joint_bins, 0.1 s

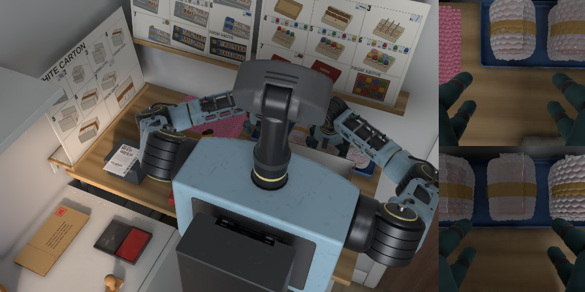R joints 63 18 -75 84 46 -84 152, 553 -39 953, 33 -1 -94, 0 -100 1, 86, tips 19 -51 131, 19 51 131, -19 51 131, -19 -51 131. L joints 50 39 -60 104 45 -88 144, 527 161 963, 33 1 -94, 1 -100 -1, 86, tips 19 51 131, 19 -51 131, -19 -51 131, -19 51 131. Torso joints 788. Base. Camera -452 -136 1993, 61 29 -74, 42 -91 -1

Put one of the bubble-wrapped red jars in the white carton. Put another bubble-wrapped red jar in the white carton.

128 127 128 125 128 129 126 195 128 128 128 128 128 128 128 128 128 128 128 128 132 124 126 117 129 132 124 196 128 128 128 128 128 128 128 128 128 128 128 128 128 128 128 128
